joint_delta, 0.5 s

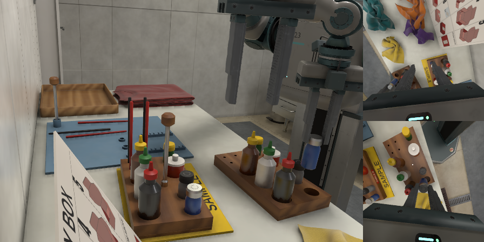R joints 118 -12 -103 104 -66 67 64, 373 187 174, 0 -1 -100, -69 72 -1, 31. L joints 124 30 -115 86 -61 86 -73, 651 204 309, 1 0 -100, 86 -50 0, 57. Torso joints 655. Base. Camera 1044 499 429, -61 -72 -34, -77 63 7

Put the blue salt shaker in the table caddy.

R471462467503457460534469 L500499500500500500501500 B500500500
